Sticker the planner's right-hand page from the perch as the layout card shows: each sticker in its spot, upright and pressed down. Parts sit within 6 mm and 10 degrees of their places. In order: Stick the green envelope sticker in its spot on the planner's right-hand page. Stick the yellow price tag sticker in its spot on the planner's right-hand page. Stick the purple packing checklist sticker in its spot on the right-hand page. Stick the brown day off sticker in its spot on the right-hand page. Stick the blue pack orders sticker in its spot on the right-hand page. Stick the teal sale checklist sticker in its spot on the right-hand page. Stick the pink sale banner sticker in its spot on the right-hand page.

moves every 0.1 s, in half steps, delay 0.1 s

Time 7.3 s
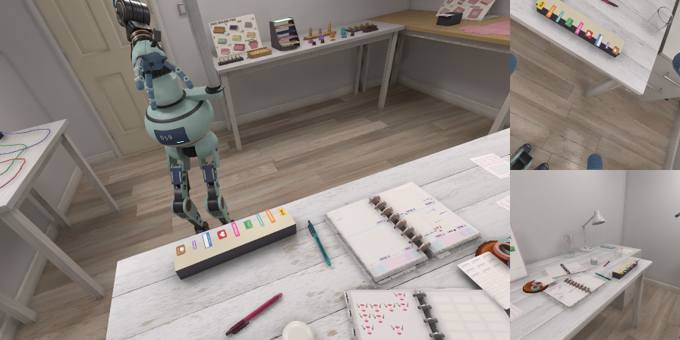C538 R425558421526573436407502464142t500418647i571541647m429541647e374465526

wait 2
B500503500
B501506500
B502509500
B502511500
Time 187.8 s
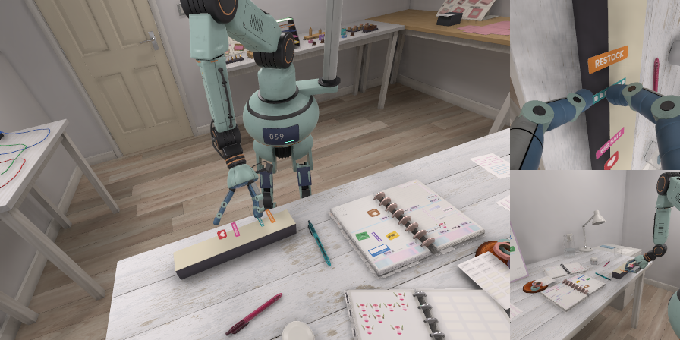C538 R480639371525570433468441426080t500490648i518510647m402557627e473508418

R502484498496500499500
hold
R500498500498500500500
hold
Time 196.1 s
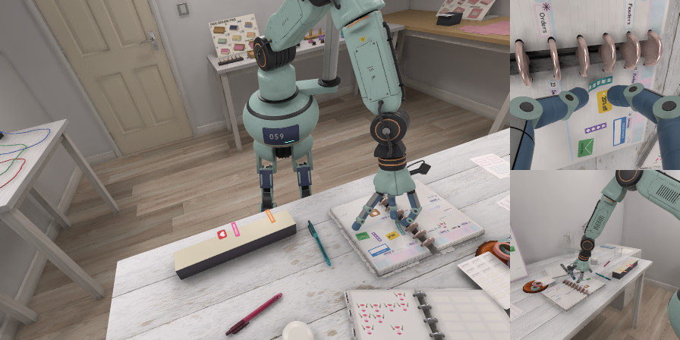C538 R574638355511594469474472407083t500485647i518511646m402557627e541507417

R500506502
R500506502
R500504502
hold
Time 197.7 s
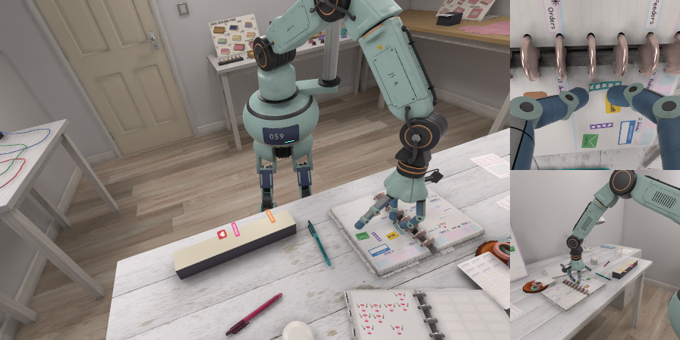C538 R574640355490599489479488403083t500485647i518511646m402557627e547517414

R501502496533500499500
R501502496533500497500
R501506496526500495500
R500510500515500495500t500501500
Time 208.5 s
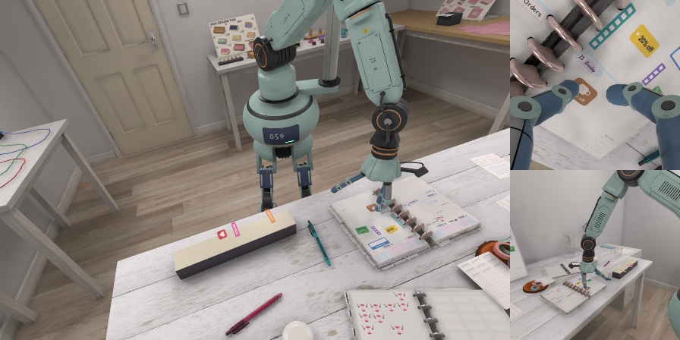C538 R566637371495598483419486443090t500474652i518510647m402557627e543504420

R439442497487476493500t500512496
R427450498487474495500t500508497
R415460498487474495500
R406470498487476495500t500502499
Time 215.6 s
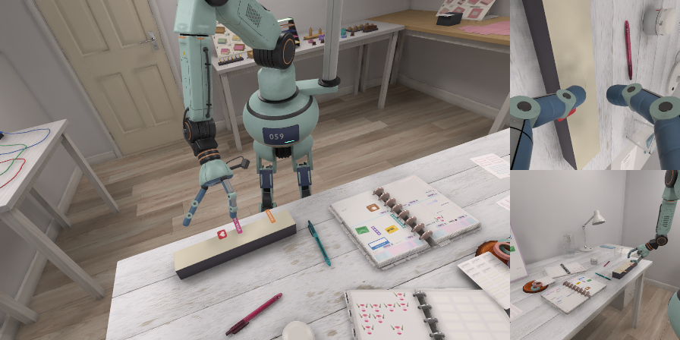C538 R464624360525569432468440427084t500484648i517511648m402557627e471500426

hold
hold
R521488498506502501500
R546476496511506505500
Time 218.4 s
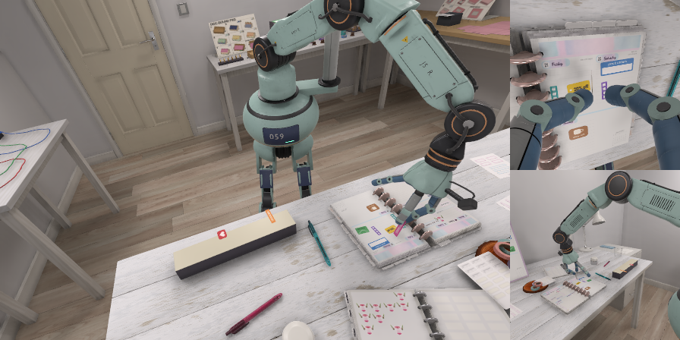C538 R575629349468594489408472526079t500489648i516510648m402557627e553521415

hold
R498500500
R498500500
R502508502499500504500
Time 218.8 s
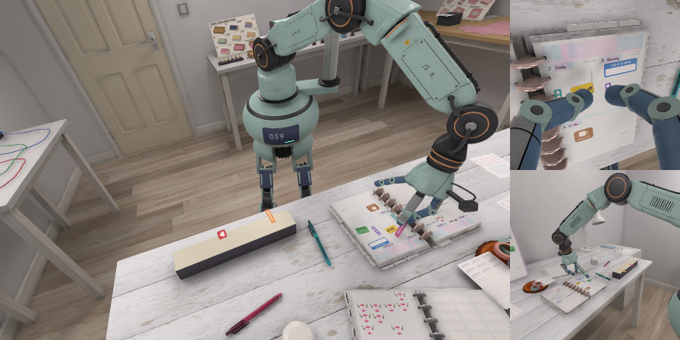C538 R575630349468594489408472527079t500489648i516510648m402557627e554522415

R507516504496500509500
R511520505496500509500
R509522506498500508500
R509520504
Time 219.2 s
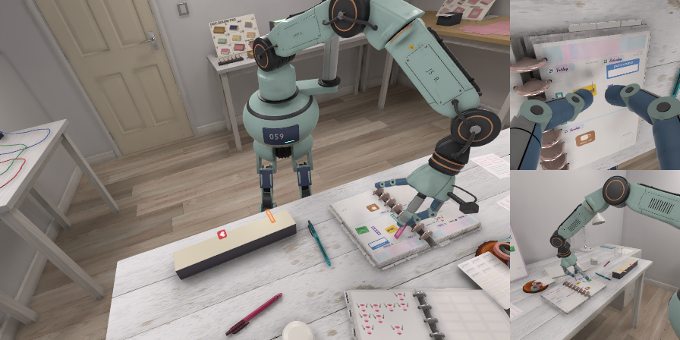C538 R576633350463592487410468528079t500489648i516510648m402557627e556525415

R509518504
hold
R502504500
hold
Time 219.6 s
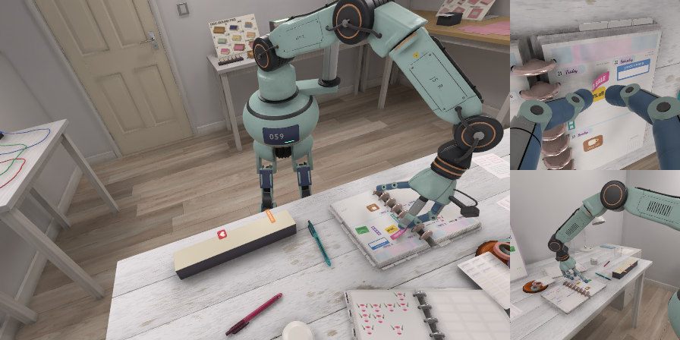C538 R578636351461591487410466528079t500489648i516510648m402557627e558529415

hold
R502504500500498500500
R506508501
R506510501500498500500
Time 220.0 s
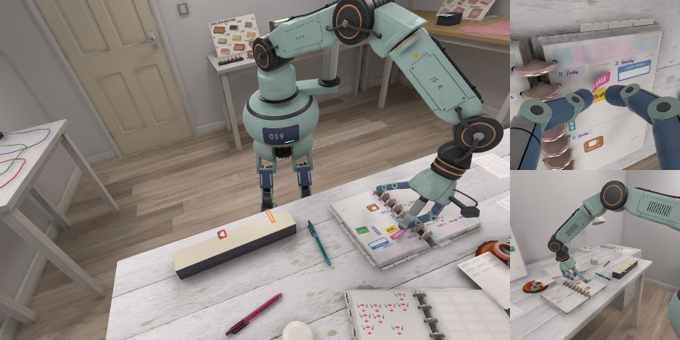C538 R578637351462591487410466528079t500489648i516510648m402557627e559529415

R504510501
hold
hold
R500500500
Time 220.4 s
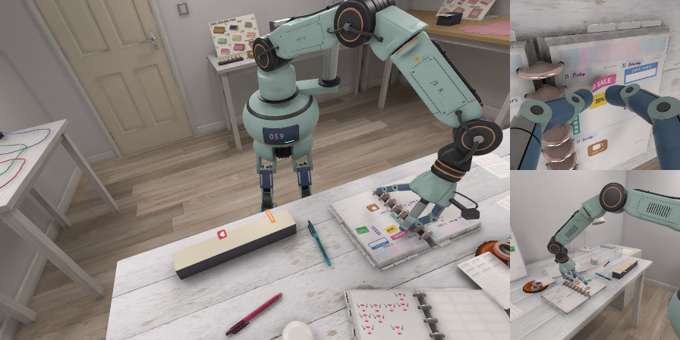C538 R579638351462591487410466527079t500489648i516510648m402557627e559530415

hold
hold
R502504500
R502508500
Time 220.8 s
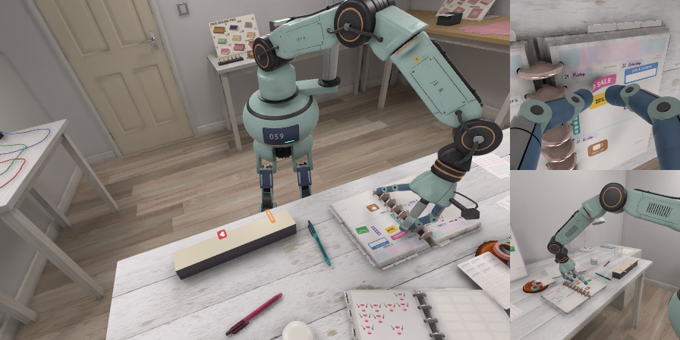C538 R579638351462591487410466527079t500489648i516510648m402557627e559530415

hold
hold
hold
R498500500508500492500
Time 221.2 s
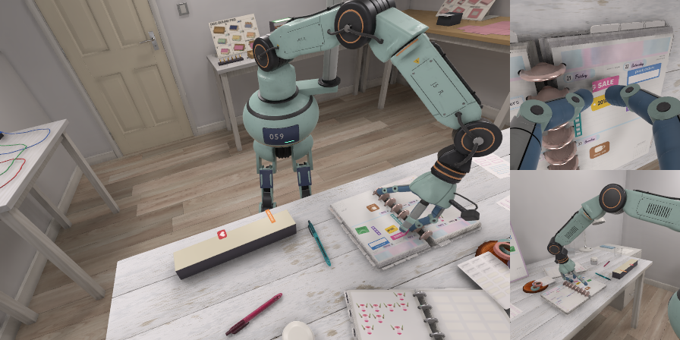C538 R579639351462591487410466527079t500489648i516510648m402557627e560531415

R496500499516500481500
R495500497520500474500
R497500495523500468500
R497500495524500464500
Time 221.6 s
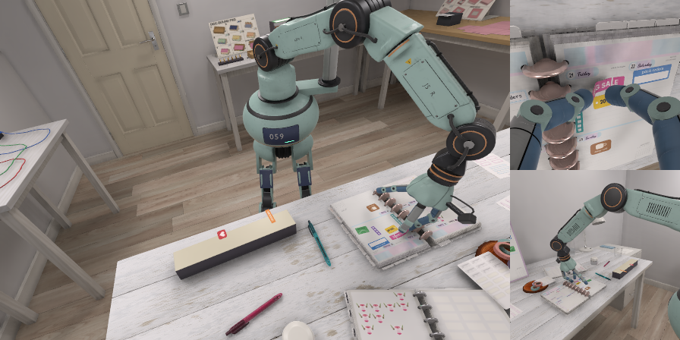C538 R579640351473596496406474524079t500489648i516510648m402557627e555530412

R495500495520500464500
R493500496518500463500
R495502497516500463500
R495502497513500460500
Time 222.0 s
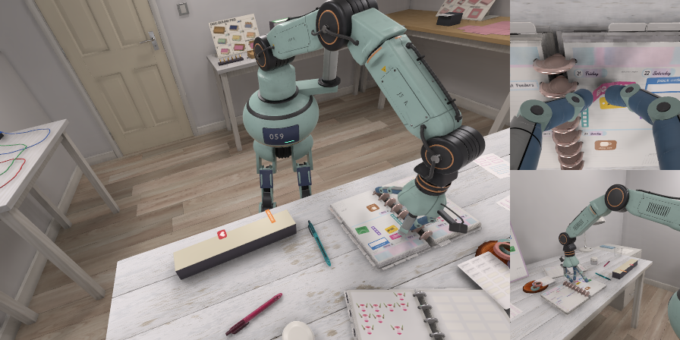C538 R579640351498599511402496521079t500489648i516510648m402557627e546529408

R494502499509500459500
R492502498507502461500
R494504499504504462500
R496504499503504468500
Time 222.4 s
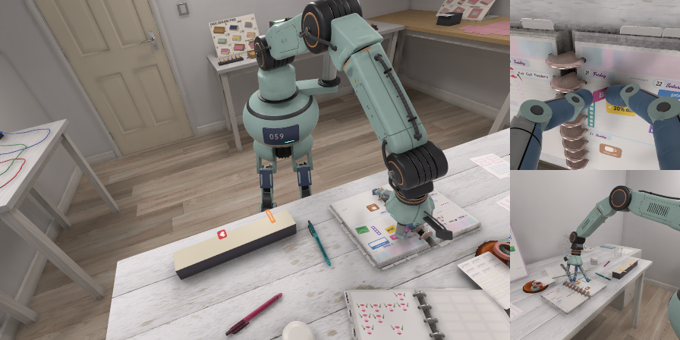C538 R578640350527595518405523522079t500489648i516510648m402557627e537529404

R498506500501504476500
R500512500501502488500i501500500
R502516500i501501499
R502512500i503502499
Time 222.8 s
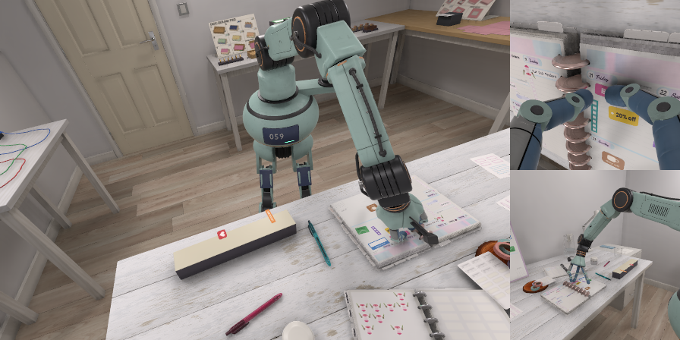C538 R578642350543588518411539524079t500489648i516509647m402557627e532530402

Ri506504500
Ri510506502
Ri513508504
R500502500i513508505
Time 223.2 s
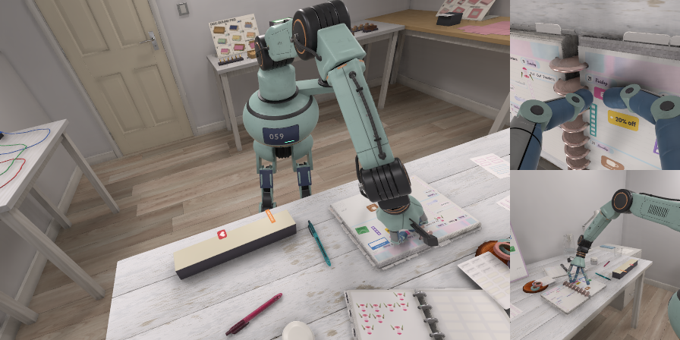C538 R579643350543588518411539524078t500489648i515509644m402557627e532531402

R500496500i511507505
R498490500499500504500i509506505
R498488500497498514500i506505504
R498490500495498521500i503503504
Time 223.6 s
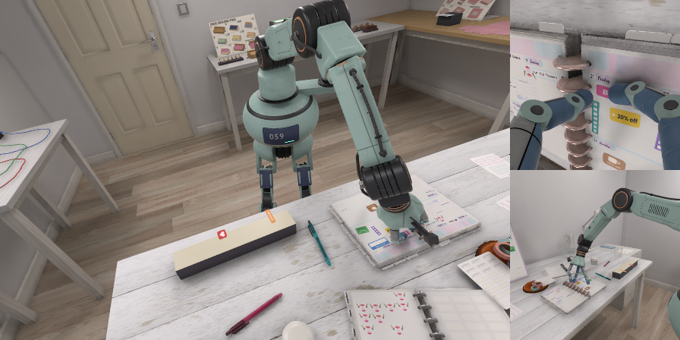C538 R579641350543589518411538524082t500489648i521512647m402557627e532530403

R498492500494498527500i497499501
R496492499492500529500i494496498
R496490499490500526500i495496497
R496490501488500526500
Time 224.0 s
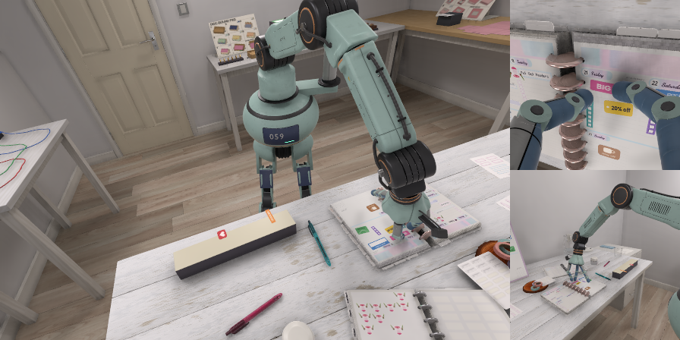C538 R578639350526596514405522522083t500489648i521513650m402557627e537526405

R498492502488500526500
R496492499486500526500i500500499
R496492499487500522500i500500499
R498494500490500516500
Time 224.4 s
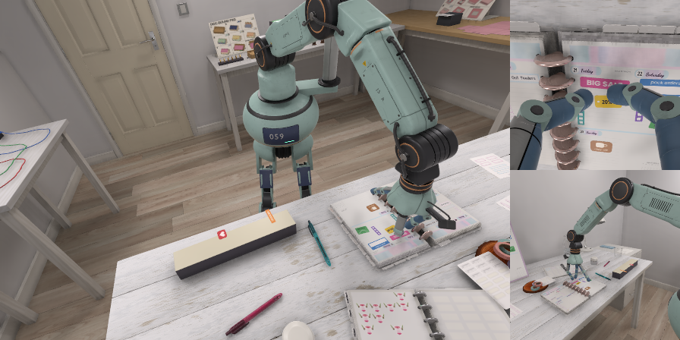C538 R576638349507600505402506521081t500489648i518511647m402557627e542522409

hold
R500498500
hold
hold
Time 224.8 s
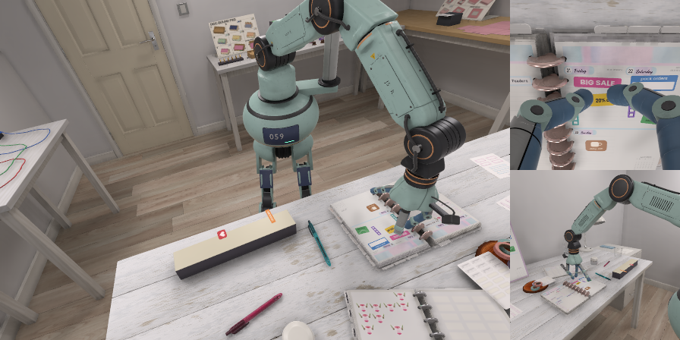C538 R576637349500600501402500521081t500489648i518511647m402557627e544521410

R492506498498506508500
R485514495497514514500
R481518492496518518500
R479518493494518519500
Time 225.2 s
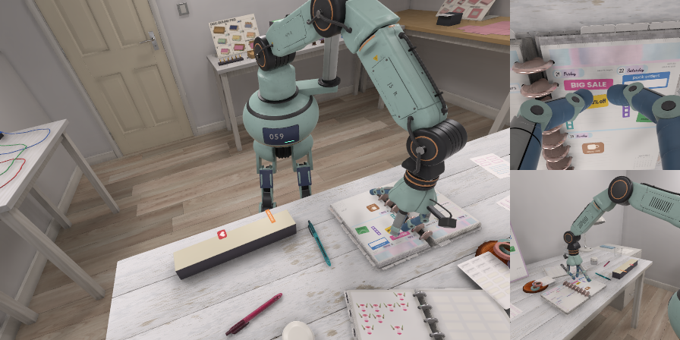C538 R573638349494600500404494527081t500489648i518511647m402557627e544522410

R481520494494518519500
R485522495495514515500
R494518499496508507500
R505514503
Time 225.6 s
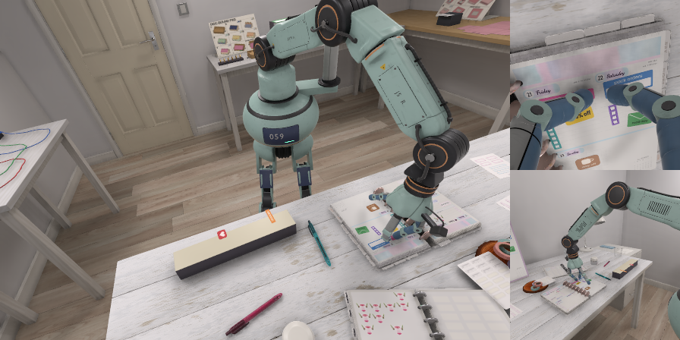C538 R569643347482598497409484539080t500490648i518511647m402557627e547527409

R515512507t500498500
R523510509
R526508510t500495502
R526506510
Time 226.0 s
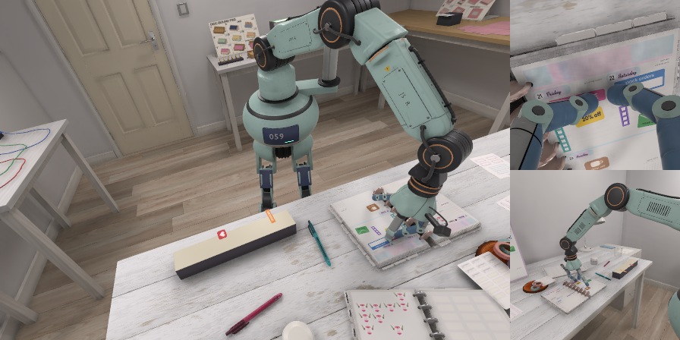C538 R573644348482598497409484540077t500495644i518511647m402557627e549529409

R525504508
R523504507
R515504505
hold
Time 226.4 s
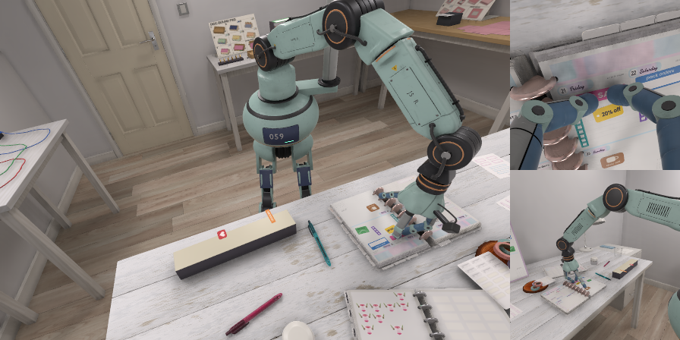C538 R578644350482598497409484539077t500495644i518511647m402557627e552530410

hold
R494506499
R486508497
R480510496
R477510495
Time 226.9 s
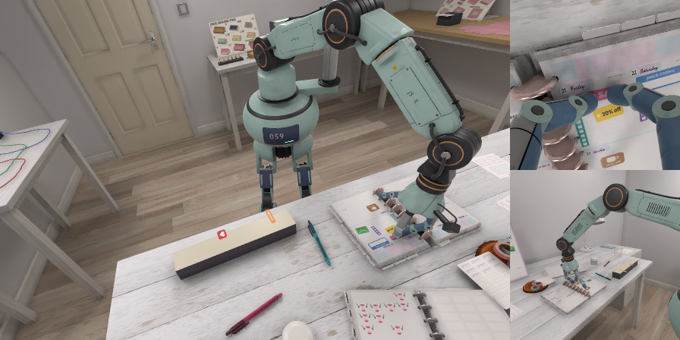C538 R577643349482598496409485539078t500494645i518511647m402557627e551529410

R475510494
R473510494
R475510494
R477510495
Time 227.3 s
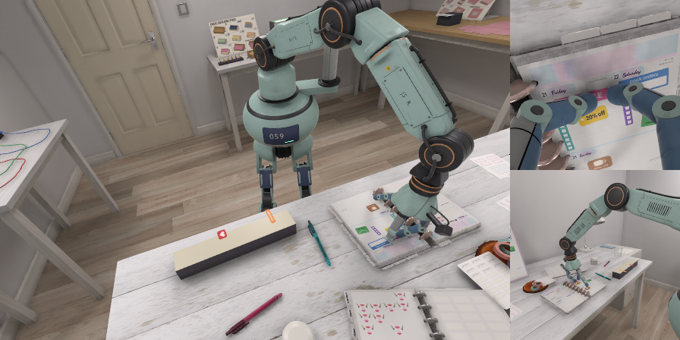C538 R572644348482598496409485539078t500494645i518511647m402557627e549528409

R484510497
hold
hold
hold
R496488501500500502500t500464502i519511500m554469521
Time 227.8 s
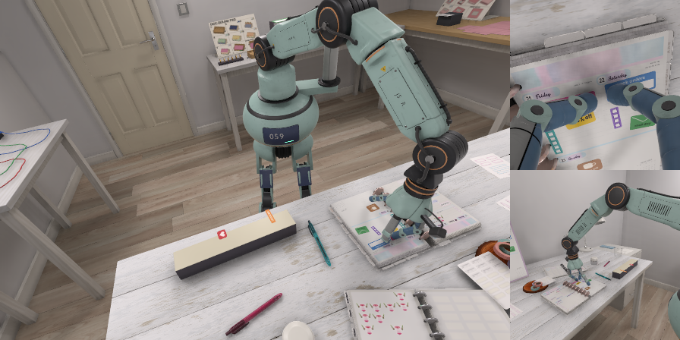C538 R570644347482598497409485539078t500494645i518511647m402557627e547528409

R495466503t500443499i529517500m548472521
R496442507497500503500t500437494i536521500m529483511
R495426515497500505500t500456497i535520500m492504500
R493422523499500506500t500477501i526515499m483509499
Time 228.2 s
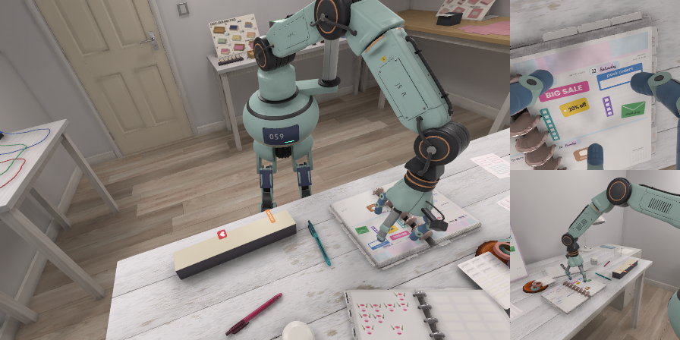C538 R569637348481598495410484540100t500440645i544526648m446532648e546522411

R489426530501500504500t500493503i515509498
R486432536503500505500
R486438536503500507500
R490450528
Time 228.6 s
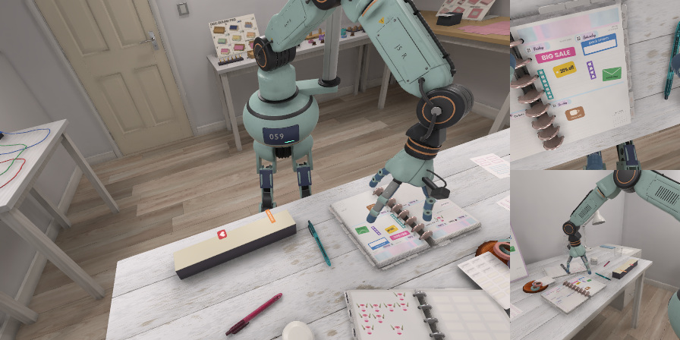C538 R566620354478597495410481540142t500418647i570541647m429541647e544508418

R493466521
R496484509502500502500
hold
R500500500
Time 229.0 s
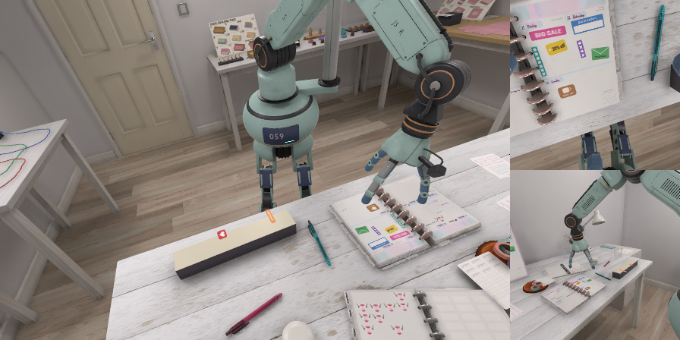C538 R565612359475597495411479539142t500418647i570541646m429541646e542501422

hold
hold
hold
hold
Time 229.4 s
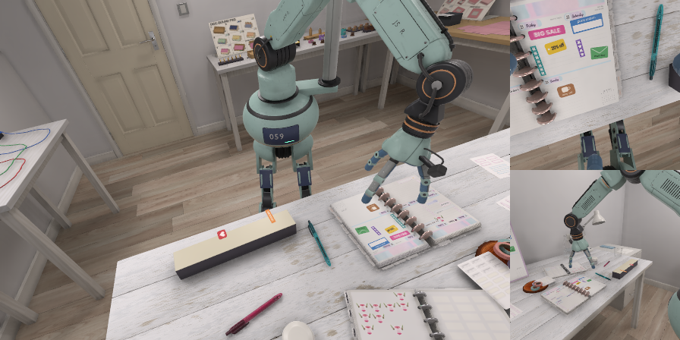C538 R565612359475597495411478539142t500418647i570541646m429541646e543501422

hold
hold
hold
hold
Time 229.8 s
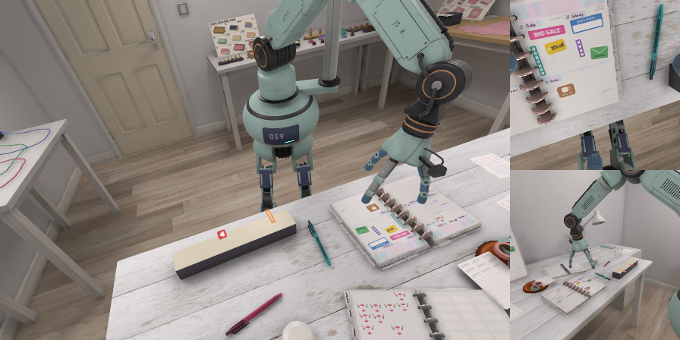C538 R565612359475597496411478539142t500418647i570541646m429541646e543501422

done
